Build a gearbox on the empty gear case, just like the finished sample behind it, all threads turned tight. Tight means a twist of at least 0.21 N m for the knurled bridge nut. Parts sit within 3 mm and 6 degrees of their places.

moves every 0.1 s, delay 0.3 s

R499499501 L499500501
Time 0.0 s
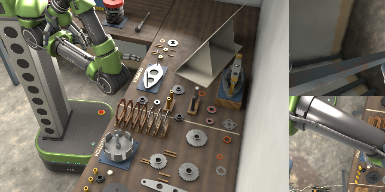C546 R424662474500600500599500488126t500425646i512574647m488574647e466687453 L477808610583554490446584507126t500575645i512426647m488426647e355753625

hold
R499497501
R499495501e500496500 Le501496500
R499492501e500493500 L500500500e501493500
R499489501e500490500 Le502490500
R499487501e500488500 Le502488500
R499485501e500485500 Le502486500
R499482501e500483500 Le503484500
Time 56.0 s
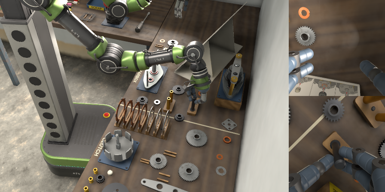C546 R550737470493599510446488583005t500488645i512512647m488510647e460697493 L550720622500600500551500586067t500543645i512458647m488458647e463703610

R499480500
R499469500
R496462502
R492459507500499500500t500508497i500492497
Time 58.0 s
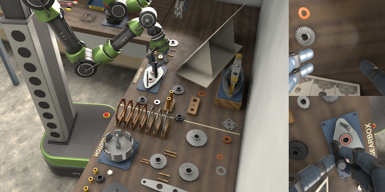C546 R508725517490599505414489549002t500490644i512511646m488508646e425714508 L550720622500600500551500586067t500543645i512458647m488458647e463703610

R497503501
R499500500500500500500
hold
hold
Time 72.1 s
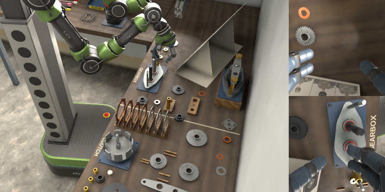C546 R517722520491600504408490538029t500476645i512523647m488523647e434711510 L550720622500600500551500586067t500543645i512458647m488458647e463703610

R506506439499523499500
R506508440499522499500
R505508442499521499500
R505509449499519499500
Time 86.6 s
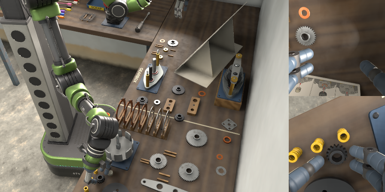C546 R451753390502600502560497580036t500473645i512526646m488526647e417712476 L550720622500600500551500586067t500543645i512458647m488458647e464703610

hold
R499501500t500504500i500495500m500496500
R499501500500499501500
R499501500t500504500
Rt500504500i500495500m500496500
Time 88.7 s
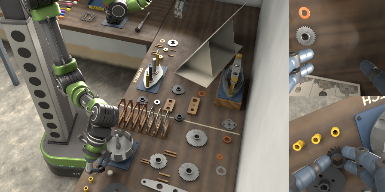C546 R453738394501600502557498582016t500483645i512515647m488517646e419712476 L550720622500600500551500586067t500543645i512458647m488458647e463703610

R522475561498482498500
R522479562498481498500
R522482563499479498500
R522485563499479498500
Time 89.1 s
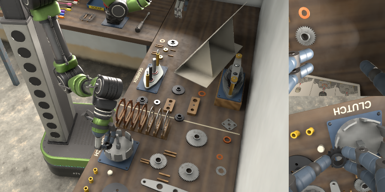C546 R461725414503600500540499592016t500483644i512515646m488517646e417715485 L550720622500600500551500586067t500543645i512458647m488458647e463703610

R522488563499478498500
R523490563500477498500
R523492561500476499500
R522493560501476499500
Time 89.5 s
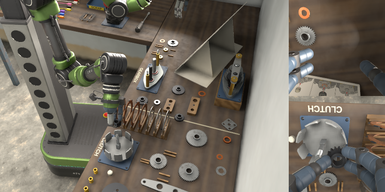C546 R469720435505600498517501599016t500483644i512515646m488517646e413716494 L550720622500600500551500586067t500543645i512458647m488458647e463703610

R521495558501476500500
R521496557501476500500
R521498556502476501500
R521498556502476501500
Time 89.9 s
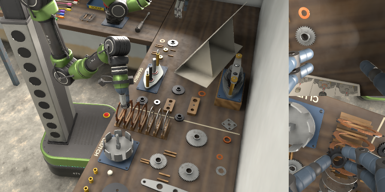C546 R477717455506600499489501599016t500483644i512515646m488517646e410717499 L550720622500600500551500586067t500543645i512458647m488458647e463703610

R521499556502476501500
R521500556502477502500
R521501556502477503500
R521502557502477503500
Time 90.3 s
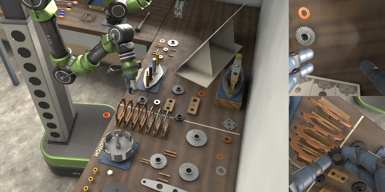C546 R484717474504600502462500592016t500483644i512515646m488517646e410717501 L550720622500600500551500586067t500543645i512458647m488458647e463703610

R522503558502476503500
R522504559501477503500
R522506560501477503500
R522508559501479503500
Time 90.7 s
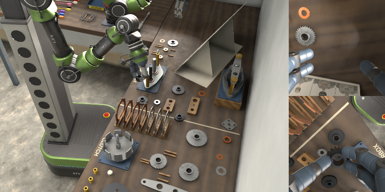C546 R492718493500600504438497579016t500483644i512515646m488517646e415716503 L550720622500600500551500586067t500543645i512458647m488458647e463703610

R519511552501482503500
R516512543501485502500
R510512530501489501500
R506511519501493500500
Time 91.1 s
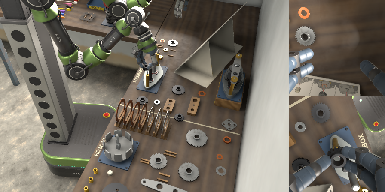C546 R499720510495600503423494563016t500483644i512515646m488517646e420716505 L550720622500600500551500586067t500543645i512458647m488458647e463703610

R502508509
hold
hold
hold
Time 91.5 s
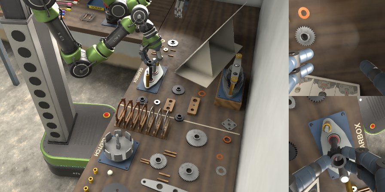C546 R503724520493600503415492553016t500483644i512515646m488517646e423715508 L550720622500600500551500586067t500543645i512458647m488458647e463703610

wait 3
R499499499
hold
hold
R500501498
R500502498499500499500
R501503498
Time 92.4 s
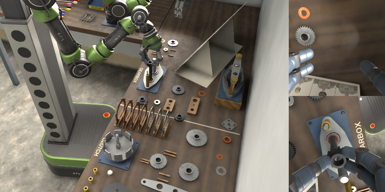C546 R503725521493600504415492552016t500483644i512515646m488517646e422715508 L550720622500600500551500586067t500543645i512458647m488458647e463703610

R500503498
R500504498
R499505499
R499506500
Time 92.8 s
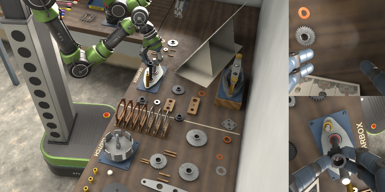C546 R503726520494600503415493552016t500483644i512515646m488517646e422715508 L550720622500600500551500586067t500543645i512458647m488458647e463703610

R499507500
R499511500
R499516499
R499519499
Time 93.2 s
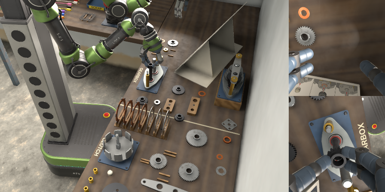C546 R503728520494600503415494553016t500483644i512515646m488517646e420715508 L550720622500600500551500586067t500543645i512458647m488458647e463703610

R499520499
R499520500
R499520500
R499520500
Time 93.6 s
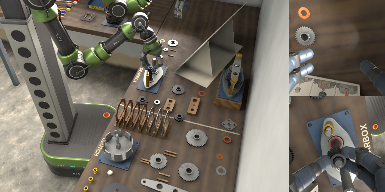C546 R504734520494600503415493552016t500483644i512515646m488517646e418716507 L550720622500600500551500586067t500543645i512458647m488458647e463703610

R499521500
R499520500
R499520500
R499514499
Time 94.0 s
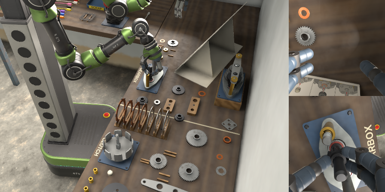C546 R504740520494600503415493552016t500483644i512515646m488517646e415716506 L550720622500600500551500586067t500543645i512458647m488458647e463703610

R499509499
hold
R499501500
hold
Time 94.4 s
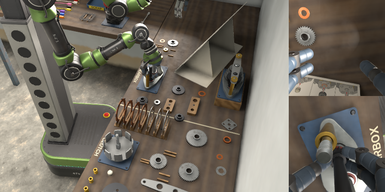C546 R504746520494600503415493552016t500483644i512515646m488517646e413717505 L550720622500600500551500586067t500543645i512458647m488458647e463703610

hold
Rt500503499i500496499m500496499
R499500500500499500500t500501500i500500501m500500501
Rt500499500i500502500m500502500
R499498500t500497500i500503500m500503500
R499494499t500496500i500504499m500504499
R499486499t500491500i500510500m500508500
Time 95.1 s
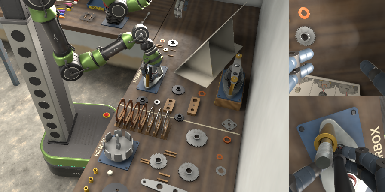C546 R503747520494600503415493552016t500483644i512516647m488518646e413717505 L550720622500600500551500586067t500543645i512458647m488458647e463703610

R499475500t500483501i500517500m500515500
R499465500t500477501i500523501m500522501
R499457500t500473501i500526500m500526500
R499454499t500477500i500524500m500524500
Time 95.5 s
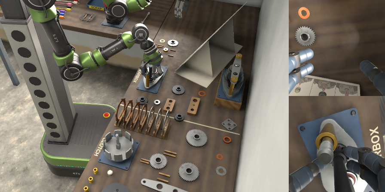C546 R503744520494600503415493552030t500476645i512523646m488524646e414717506 L550720622500600500551500586067t500543645i512458647m488458647e463703610

R501458496500501500500
R504466491500503500500t500493499
R510476479499507500500
R517483467499511499500
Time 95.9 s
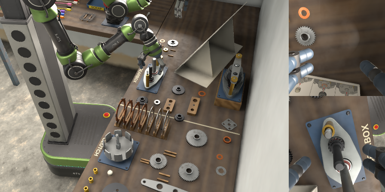C546 R503730520494600503415494552088t500447646i512552647m488552647e420715507 L550720622500600500551500586067t500543645i512458647m488458647e463703610

R524490454499515499500t500499500
R529494446500517499500
R531498440500517499500
R531500438499517499500
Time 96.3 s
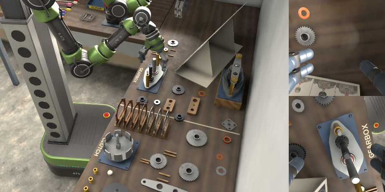C546 R508722512495600503420494559097t500442645i512556647m488557647e427714507 L550720622500600500551500586067t500543645i512458647m488458647e463703610

R531503438499517499500
R532505439499516499500
R532507439499515499500
R532508439498514499500
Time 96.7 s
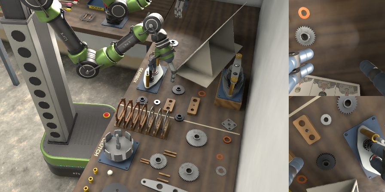C546 R518722492496600504433495574098t500442645i512556647m488557647e436711502 L550720622500600500551500586067t500543645i512458647m488458647e463703610

R531510439498514498500
R531512439498513498500
R531515440498512498500
R531517441499511499500
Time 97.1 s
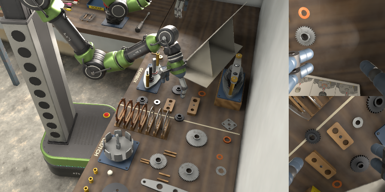C546 R528724474497600504445495584098t500442645i512556647m488557647e444707497 L550720622500600500551500586067t500543645i512458647m488458647e463703610

R530521443499510499500
R528524447499510499500
R523526456498508499500
R518527466499506498500
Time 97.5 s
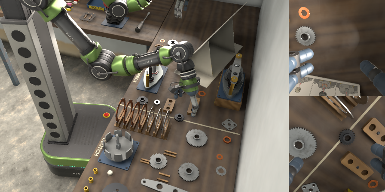C546 R540730451498600503460497591098t500442645i512556647m488557647e455699487 L550720622500600500551500586067t500543645i512458647m488458647e463703610

R511524479
R506519489499502499500
R502512496
hold
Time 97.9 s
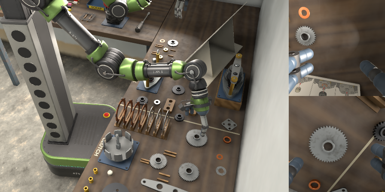C546 R547738437499600502468498595098t500442645i512556647m488557647e461694481 L550720622500600500551500586067t500543645i512458647m488458647e463703610

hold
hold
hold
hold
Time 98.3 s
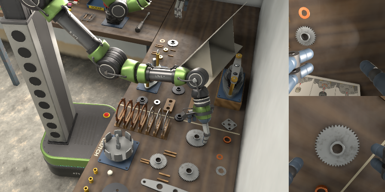C546 R549743434499600501469498595098t500442645i512556647m488557647e462692480 L550720622500600500551500586067t500543645i512458647m488458647e463703610

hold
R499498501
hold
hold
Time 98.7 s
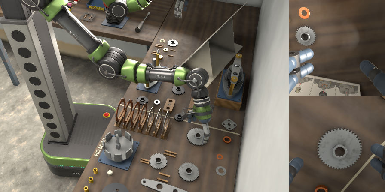C546 R549743434499600501469499595098t500442645i512556647m488557647e462692480 L550720622500600500551500586067t500543645i512458647m488458647e463703610

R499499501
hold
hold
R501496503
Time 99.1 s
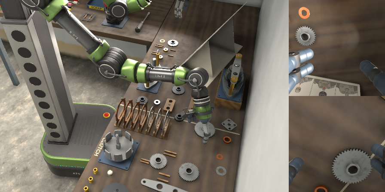C546 R549743434499600501469499595098t500442645i512556647m488557647e462692480 L550720622500600500551500586067t500543645i512458647m488458647e463703610

R504494506500499500500
R510496513500497500500
R516502519500495500500
R521512525500494500500
R523520527500494500500
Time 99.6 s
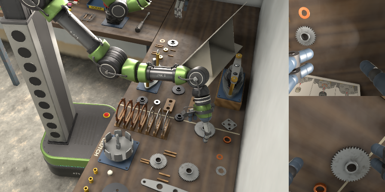C546 R550742436499600501468499595098t500442645i512556647m488557647e463691481 L550720622500600500551500586067t500543645i512458647m488458647e463703610

R518525522
R510528514500497499500
R504524506
R500519503
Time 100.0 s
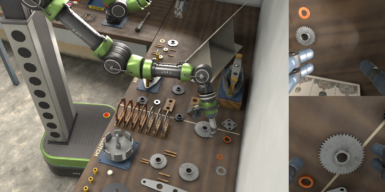C546 R557747443499600501462498593098t500442645i512556647m488557647e467689483 L550720622500600500551500586067t500543645i512458647m488458647e463703610

R499510501
hold
hold
hold
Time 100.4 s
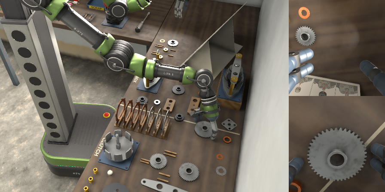C546 R559755445500600501461499592098t500442645i512556647m488557647e470686484 L550720622500600500551500586067t500543645i512458647m488458647e463703610

Rt500505500i500497500m500496500
Rt500506500i500496500
Rm500496500
Rt500506500i500496500m500495500
Rt500506500i500496500
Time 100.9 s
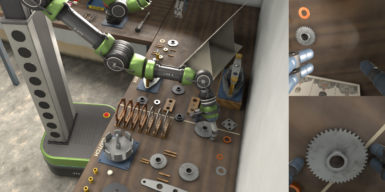C546 R559755445500600501461499592092t500445645i512554647m488554647e469686484 L550720622500600500551500586067t500543645i512458647m488458647e463703610

Rt500506500i500496500m500495500
Rt500501500i500496500m500495500
R499499501t500499500i500496500m500500499
Rt500507500m500496500
Rt500523498i500486500m500485500
Rt500537493i500475498m500473498
Rt500540490i500470496m500469496
R498500501t500537491i500468495m500468495
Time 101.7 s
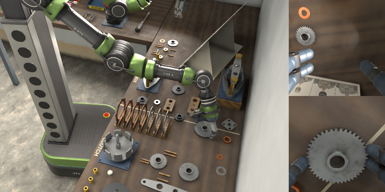C546 R559755445500600501461499592082t500450645i512549647m488549646e470686484 L550720622500600500551500586067t500543645i512458647m488458647e463703610

R497499500t500532490i500471494m500470494
R497492500t500533490i500470494
R497482502t500534489i500469494m500469494
R496470505500499500500
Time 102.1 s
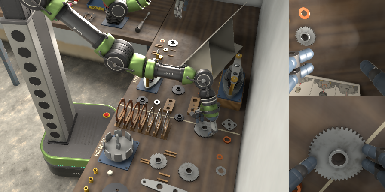C546 R559754445500600501461499592064t500462644i512544647m488544647e470686484 L550720622500600500551500586067t500543645i512458647m488458647e463703610

R491463515500498500500
R484460526500497500500
R477462538500495500500
R472466546500494500500
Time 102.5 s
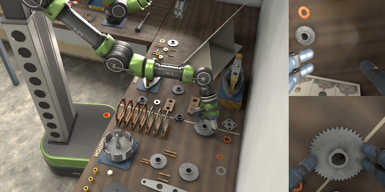C546 R559750446500600501461499592064t500462644i512544647m488544647e468688484 L550720622500600500551500586067t500543645i512458647m488458647e463703610

R469470551501493500500
R468473553501492501500
R467476555501492501500
R466478556500491501500
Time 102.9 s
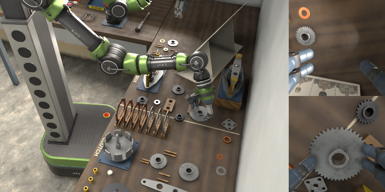C546 R552737459500600501455499589064t500462644i512544647m488544647e459698492 L550720622500600500551500586067t500543645i512458647m488458647e463703610

R466480556500491500500
R466482557500490500500
R466484557501489501500
R465485557501489501500
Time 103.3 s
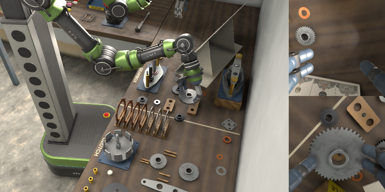C546 R541729477499600501447499585064t500462644i512544647m488544647e450704499 L550720622500600500551500586067t500543645i512458647m488458647e463703610

R465486557500488501500
R465488557500487500500
R465490558500487500500
R466491557501486501500
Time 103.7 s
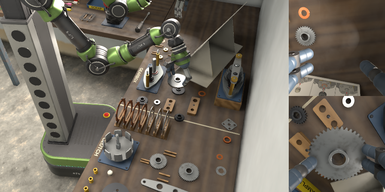C546 R530724496499600501437499577064t500462644i512544647m488544647e442709506 L550720622500600500551500586067t500543645i512458647m488458647e463703610

R466493556501486501500
R468496554501486501500
R471500547500488500500
R476504539500490500500
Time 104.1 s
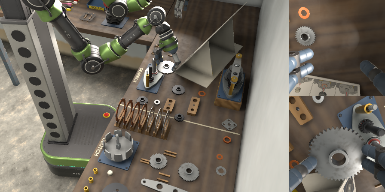C546 R519721516499600501425499567064t500462644i512544647m488544647e434711511 L550720622500600500551500586067t500543645i512458647m488458647e463703610

R483507527501492500500
R489508516
R494506508
hold
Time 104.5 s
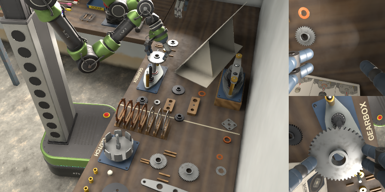C546 R511721530499600500418499557064t500462644i512544647m488544647e429713513 L550720622500600500551500586067t500543645i512458647m488458647e463703610

hold
hold
hold
hold
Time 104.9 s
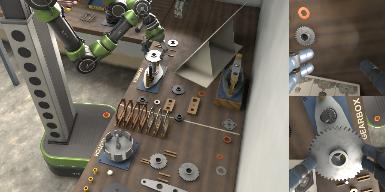C546 R508724535499600501415498553064t500462644i512544647m488544647e427713513 L550720622500600500551500586067t500543645i512458647m488458647e463703610

hold
R499498498
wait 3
R500502500499499500500
R500506500
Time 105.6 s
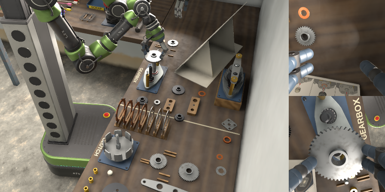C546 R508724534499600501415498553064t500462644i512544647m488544647e427713513 L550720622500600500551500586067t500543645i512458647m488458647e463703610

R500507500
R500506500
R500505500
R499506500
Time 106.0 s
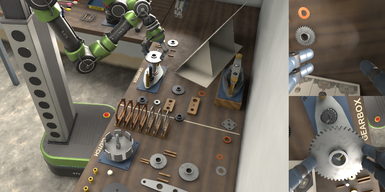C546 R509726534498600501415498553064t500462644i512544647m488544647e426714513 L550720622500600500551500586067t500543645i512458647m488458647e463703610

R499510500
R499515500
R499518499
R498519499
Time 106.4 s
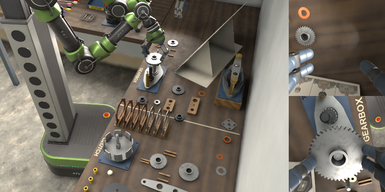C546 R509729534498600500415498553064t500462644i512544647m488544647e425714513 L550720622500600500551500586067t500543645i512458647m488458647e463703610

R498519499
R499519499
R499519499
R499519499
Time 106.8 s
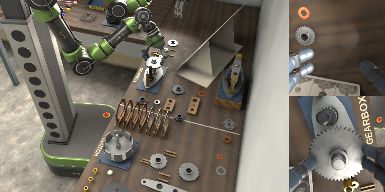C546 R509735534498600501415498553064t500462644i512544647m488544647e422715511 L550720622500600500551500586067t500543645i512458647m488458647e463703610

R498519500
R499518500
R499514500
R499508499
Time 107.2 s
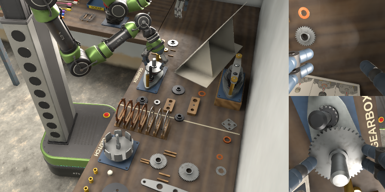C546 R509743534498600500415498553064t500462644i512544647m488544647e420715510 L550720622500600500551500586067t500543645i512458647m488458647e463703610

hold
hold
hold
R499499500
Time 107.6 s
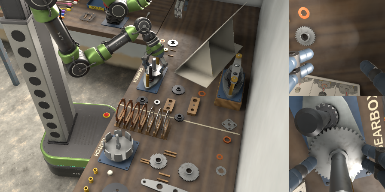C546 R509747534498600501415498553064t500462644i512544647m488544647e419716510 L550720622500600500551500586067t500543645i512458647m488458647e463703610

Rt500524495i500477497m500477497
Rt500504501i500493500m500493500
Rt500489501i500504500m500504500
Rt500487501i500506500m500506500
R499499499t500486501i500507500m500508500
R499494499t500490500m500504500
R499486499t500498500i500501500
R499474500t500502500
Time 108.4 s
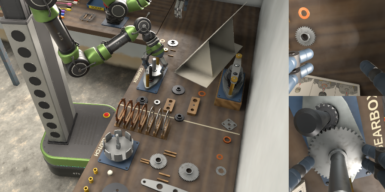C546 R509746534499600500415499553073t500455646i512545647m488545647e419715510 L550720622500600500551500586067t500543645i512458647m488458647e463703610

R499465500t500503500
R499457500
R499456499
R500462496500502500500
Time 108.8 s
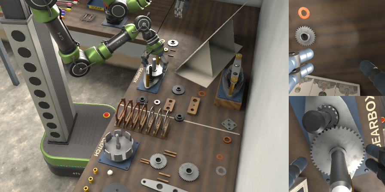C546 R509741534499600501415498553083t500449646i512549647m488549647e421715511 L550720622500600500551500586067t500543645i512458647m488458647e463703610

R502471492500504500500
R505480483500509500500
R508487475500514499500
R510491467500518498500
